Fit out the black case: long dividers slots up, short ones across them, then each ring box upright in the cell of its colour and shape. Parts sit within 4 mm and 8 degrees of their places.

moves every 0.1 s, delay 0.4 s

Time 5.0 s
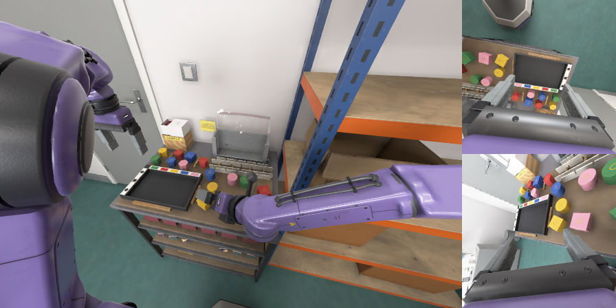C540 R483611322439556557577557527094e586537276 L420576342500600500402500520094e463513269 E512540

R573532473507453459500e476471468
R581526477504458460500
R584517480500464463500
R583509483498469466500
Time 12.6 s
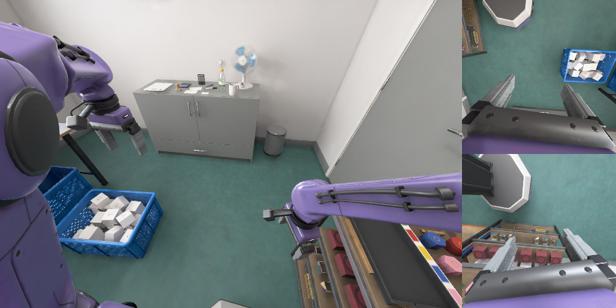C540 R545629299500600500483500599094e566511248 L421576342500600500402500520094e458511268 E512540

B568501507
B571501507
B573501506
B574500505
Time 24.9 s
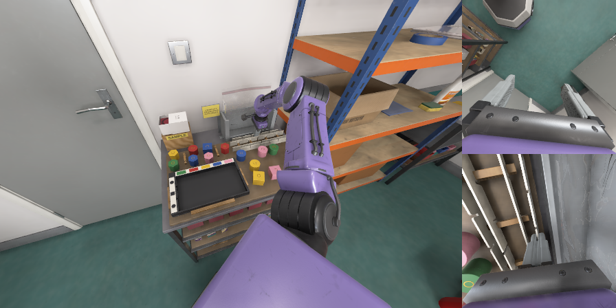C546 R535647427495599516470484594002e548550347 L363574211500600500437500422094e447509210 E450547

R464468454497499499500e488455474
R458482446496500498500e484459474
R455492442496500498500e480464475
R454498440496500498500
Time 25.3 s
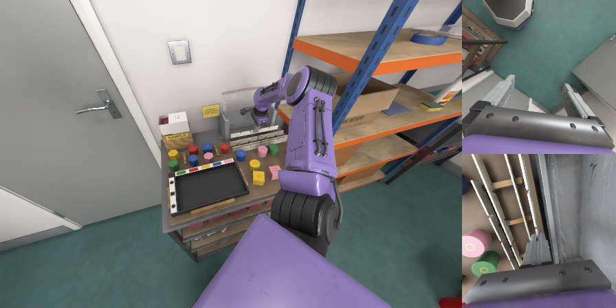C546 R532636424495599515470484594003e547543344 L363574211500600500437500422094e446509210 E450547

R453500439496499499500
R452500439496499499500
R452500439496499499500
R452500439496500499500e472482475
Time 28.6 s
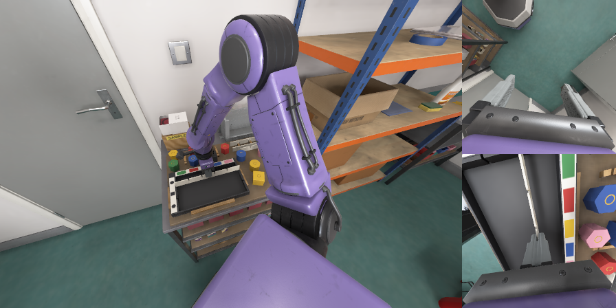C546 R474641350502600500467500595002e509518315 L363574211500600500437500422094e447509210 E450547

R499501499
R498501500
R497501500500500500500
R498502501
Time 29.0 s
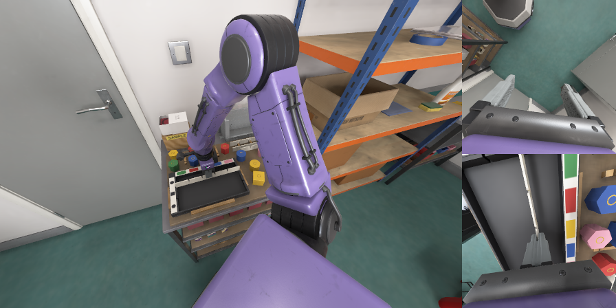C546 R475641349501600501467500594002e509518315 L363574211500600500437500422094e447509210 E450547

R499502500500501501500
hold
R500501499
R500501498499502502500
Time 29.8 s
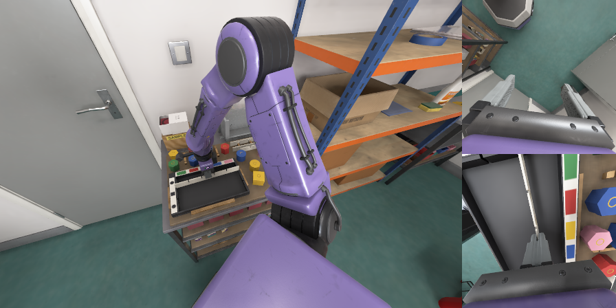C546 R474642349502600501466500594002e508518315 L363574211500600500437500422094e447509210 E450547

R500501499500501500500
R500503501499500500500
R500505501
R500507502
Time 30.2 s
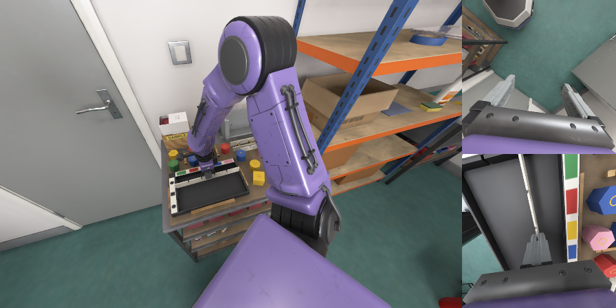C546 R474642348501600500468500595002e508518315 L363574211500600500437500422094e447509210 E450547

R500507502500500501500
R500507501
R500507500
R500507500
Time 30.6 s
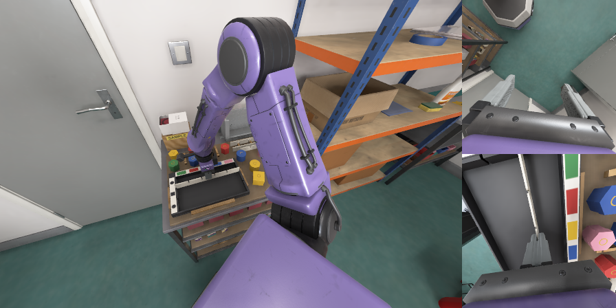C546 R474643348501600500468500595002e508519316 L363574211500600500437500422094e447509210 E450547

R500506500
hold
hold
hold
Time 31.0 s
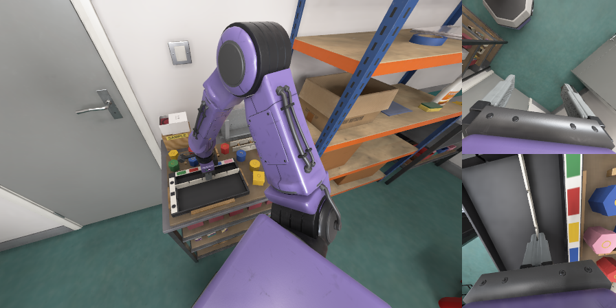C546 R474645349500600500468500595002e507520317 L363574211500600500437500422094e447509210 E450547

R501501500500500499510
R501501500500500499507
hold
hold
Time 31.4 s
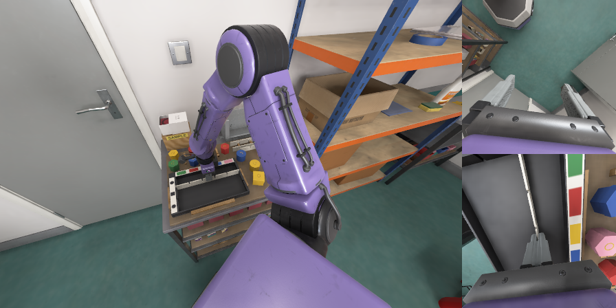C546 R474646349499600500468500595002e507521318 L363574211500600500437500422094e447509210 E450547

R500497500
R501486501
R503474503e517487490
R513466511e527484491
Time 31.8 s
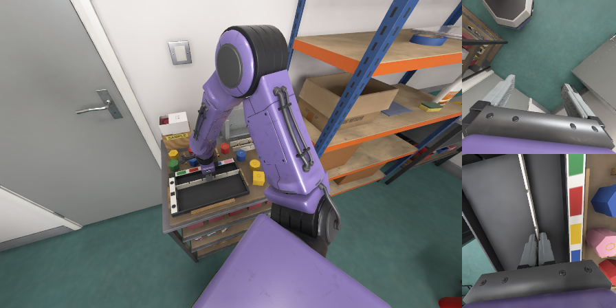C546 R474647349500600500468500595008e507521318 L363574211500600500437500422094e447509210 E450547

R525466521e534485496
R539475532e537491504
R548486539e537497512
R553495543e535503517
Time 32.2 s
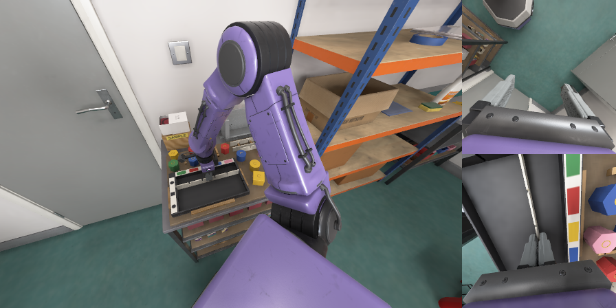C546 R474645349500600500468500595008e509519316 L363574211500600500437500422094e447509210 E450547

R555499545e534506519
R555501545e533509519
R556500545e533511519
R556501545e532512518
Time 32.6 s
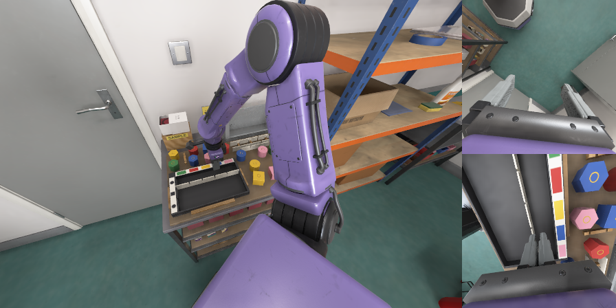C546 R484634358500600500468500595008e520515317 L363574211500600500437500422094e447509210 E450547

R556500545e531514518
R555501545e530516517
R555500545e523517516
R555500545e518518516
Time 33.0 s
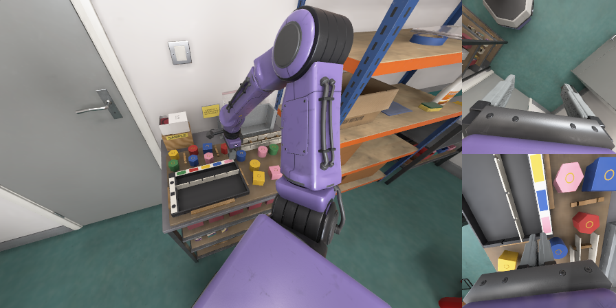C546 R500634370499600499468500595008e531518323 L363574211500600500437500422094e447509210 E450546

R555500545e516519517
R555502545e512522519
R553505543e512525521
R544513536
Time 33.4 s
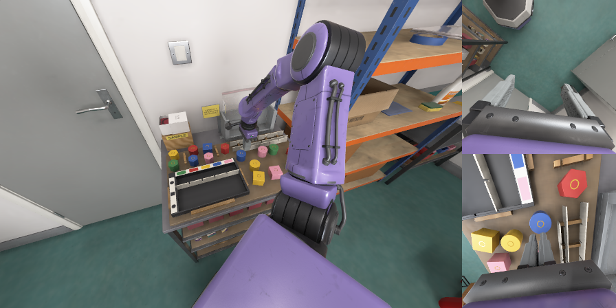C546 R519634387499600499468500595008e541522329 L363574211500600500437500422094e446509210 E450547

R532519526
R519519515
R508514507
hold
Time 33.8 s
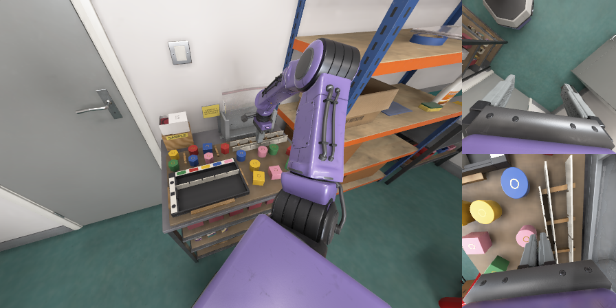C546 R535634400500600499468501595008e546529335 L363574211500600500437500422094e447509210 E450547

hold
hold
R500500500
hold
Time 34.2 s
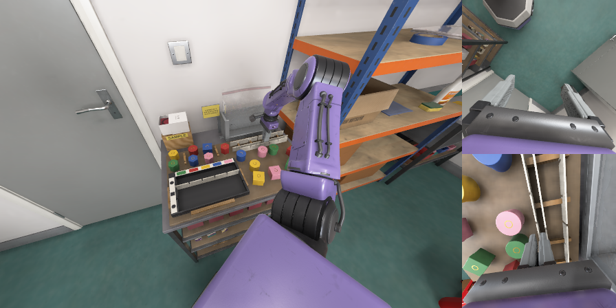C546 R545640408500600499468501595008e549537340 L363574211500600500437500422094e446509210 E450547

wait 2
R500501500
R500503500
R500506500
R500507499
R500507499
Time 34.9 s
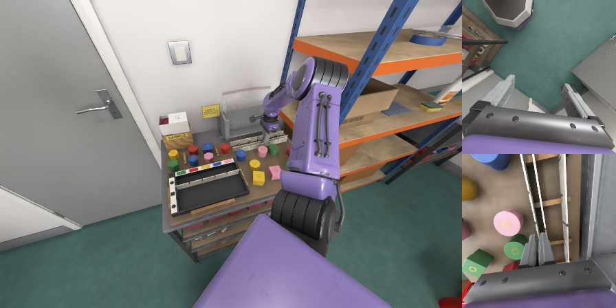C546 R545641408500600500468500595008e549537340 L363574211500600500437500422094e447509210 E450547

R500507499
R500507499
R500507500
R500507500
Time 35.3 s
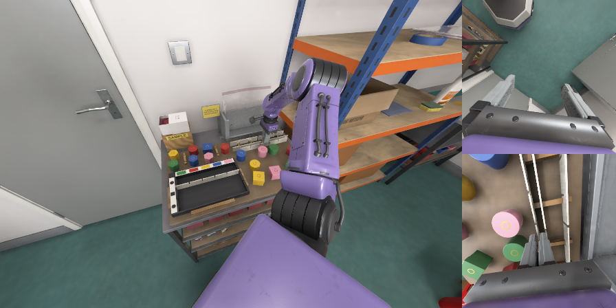C546 R545643408500600500468500595008e549538341 L363574211500600500437500422094e447509210 E450547

R500507500
R500507500
R500507500
R501506500
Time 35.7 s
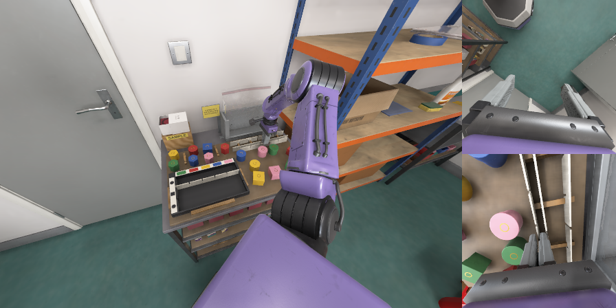C546 R545645408500600500468500595008e548539341 L363574211500600500437500422094e447509210 E450547

hold
hold
hold
hold
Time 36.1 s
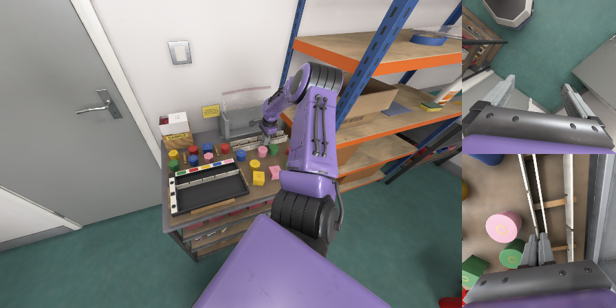C546 R545647408500600500468500595008e548540342 L363574211500600500437500422094e447509210 E450547

R499499500500500500492
hold
hold
R500500500
R500493499
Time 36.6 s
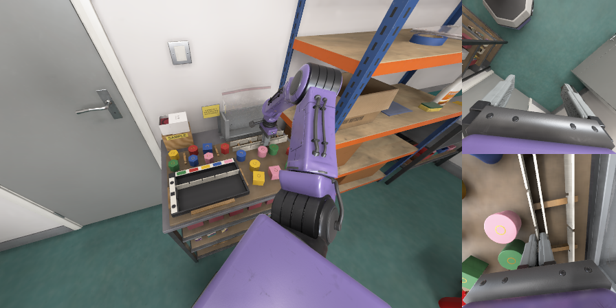C546 R545648408500600500468500595008e548541343 L363574211500600500437500422094e447509210 E450547

R500480499
R495466494
R487456485e496467478
R476457473e487461472
R466466462e477460469
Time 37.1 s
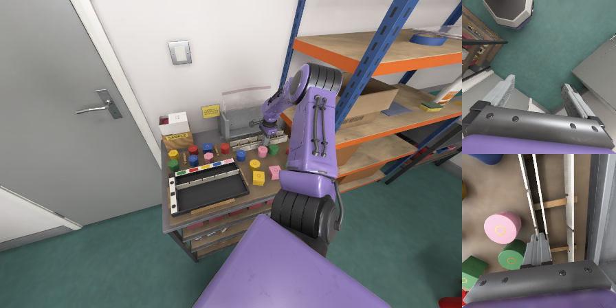C546 R545648408500600500468500595002e548541342 L363574211500600500437500422094e447509210 E450547

R459478455
R455489451
R453496449499500501500
R453499448
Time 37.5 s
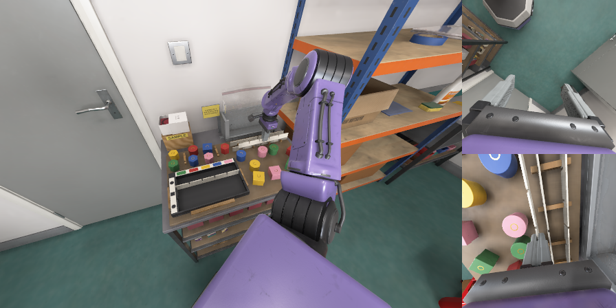C546 R542636405500600500468500595002e547532336 L363574211500600500437500422094e446509210 E450546

R453500448
R453500447e478482473
R453501448
R452501448
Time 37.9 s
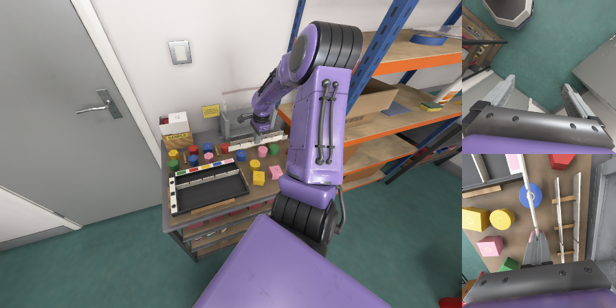C546 R529630390500600500468500595002e538520327 L363574211500600500437500422094e447509210 E450547

R453501448
R453500448499500501500
R453500448
R453500448
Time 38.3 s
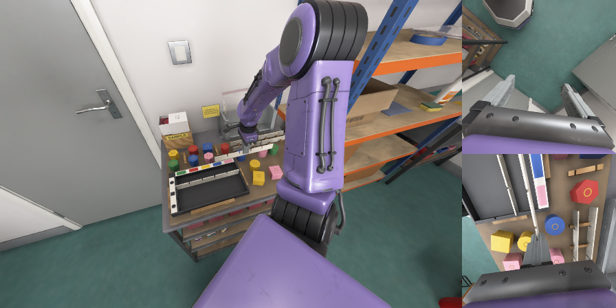C546 R514630373499600500468500595002e530514318 L363574211500600500437500422094e447509210 E450547

R453502448e480495474
R453504449
R458510455
R467518465
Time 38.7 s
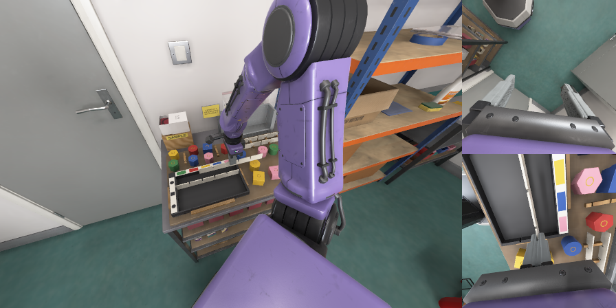C546 R499630357499600500468500595002e522510308 L363574211500600500437500422094e447509210 E450547

R479524477
R489524488
R495519495
R498511498500500501500
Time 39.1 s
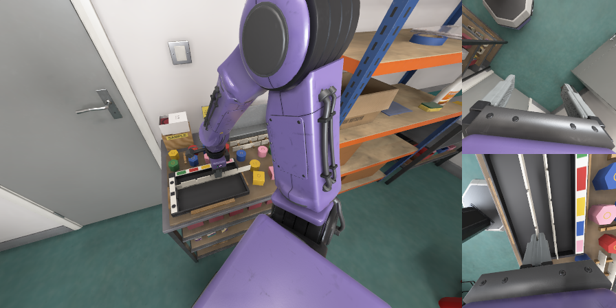C546 R484631341499600500468500595002e515509300 L363574211500600500437500422094e447509210 E450547

hold
R500501500
hold
hold
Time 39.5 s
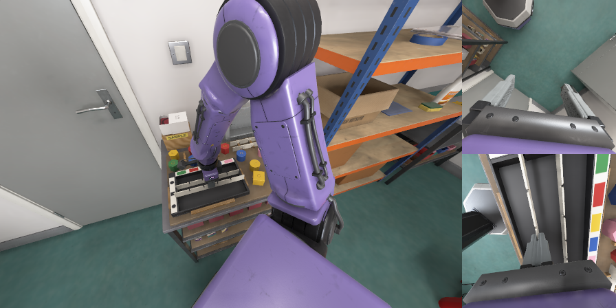C546 R479638335499600499468500595002e508512301 L363574211500600500437500422094e447509210 E450547

hold
hold
hold
hold
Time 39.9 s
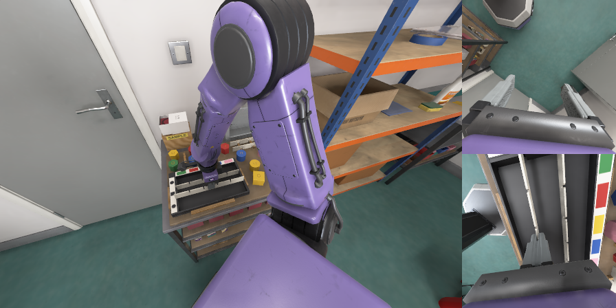C546 R479640335498600500468500595002e508513302 L363574211500600500437500422094e447509210 E450547

R500501500
R501503500
R501504500500499501500
R500503501
R500502501500498500500
R499502502
hold
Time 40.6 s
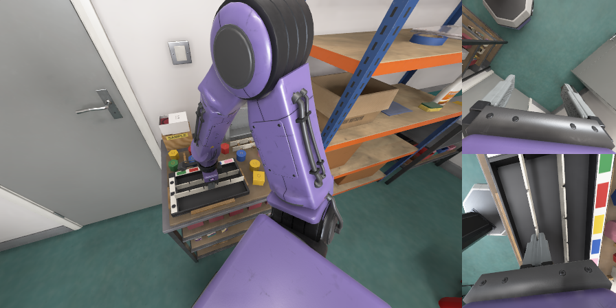C546 R479640335498600500468500595002e508513302 L363574211500600500437500422094e447509210 E450547

R499501502500499500500
R499500501500498500500
R500500501
R501501500
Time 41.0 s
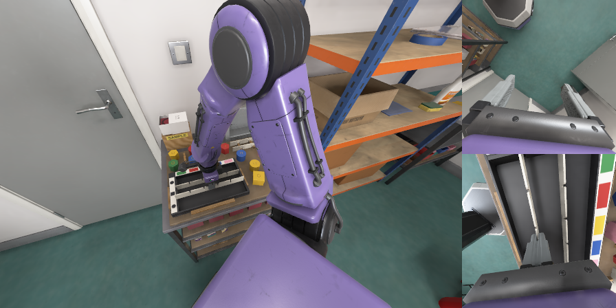C546 R479641335498600500466500594002e507513303 L363574211500600500437500422094e447509210 E450547

R502501500
R503502500
R502502500500500500500
R501502500500501500500
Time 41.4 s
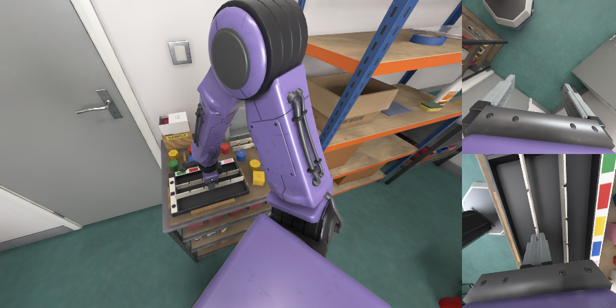C546 R479641335499600499466500594002e507513304 L363574211500600500437500422094e447509210 E450547

hold
R500501501501502499500
R500501502
R500501503501502499500
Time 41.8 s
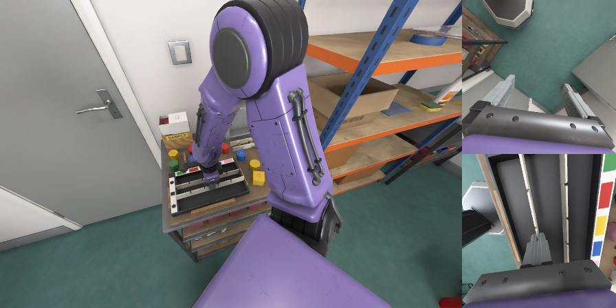C546 R479642335498600499465500594002e507513304 L363574211500600500437500422094e447509210 E450547

R499501503500502499500
hold
hold
R500502501
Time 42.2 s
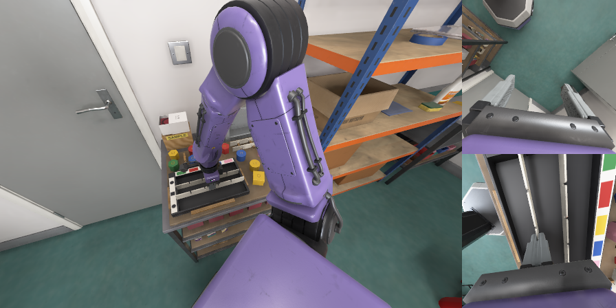C546 R479642335498600500467500594002e507514304 L363574211500600500437500422094e447509210 E450547

R499504500501500499500
R499505499
R499506499
R500506499
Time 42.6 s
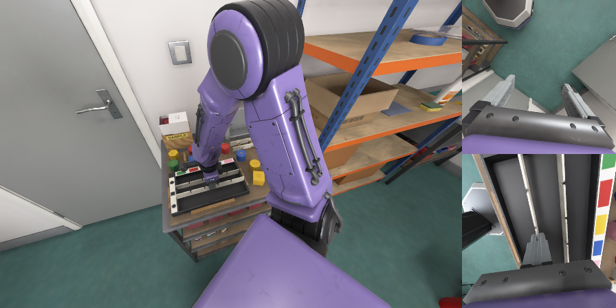C546 R479642336499600499468501595002e506514305 L363574211500600500437500422094e447509210 E450547

R500507499
R501507499
R500508500
R500506500
